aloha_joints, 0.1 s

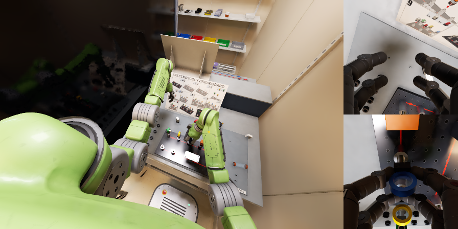R joints -28 -8 50 74 140 141 -23, 439 57 103, -2 26 -97, -100 -3 1, 17, tips 19 -14 147, 18 19 147, -18 7 144, -18 -6 144. L joints 10 30 51 25 130 135 -126, 632 297 171, 0 0 -100, 41 -91 0, 37, tips 18 27 146, 18 -26 146, -18 -26 146, -18 26 146. Torso joints 785. Base. Camera 103 30 764, 56 23 -80, 39 -92 0
[0.176, 0.518, 0.895, 0.439, 2.266, 2.348, -2.194, 0.29, 0.018, 0.027, 0.146, 0.018, -0.026, 0.146, -0.018, -0.026, 0.146, -0.018, 0.026, 0.146, -0.481, -0.137, 0.879, 1.286, 2.447, 2.457, -0.394, 0.14, 0.019, -0.014, 0.147, 0.018, 0.019, 0.147, -0.018, 0.007, 0.144, -0.018, -0.006, 0.144, 0.785, 0.000, 0.000, 0.000]

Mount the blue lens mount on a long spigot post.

[0.176, 0.518, 0.895, 0.439, 2.266, 2.348, -2.194, 0.29, 0.018, 0.027, 0.146, 0.018, -0.026, 0.146, -0.018, -0.026, 0.146, -0.018, 0.026, 0.146, -0.481, -0.136, 0.878, 1.286, 2.448, 2.455, -0.393, 0.02, 0.019, -0.008, 0.144, 0.018, 0.009, 0.144, -0.018, 0.005, 0.143, -0.018, -0.004, 0.143, 0.785, 0.000, 0.000, 0.000]
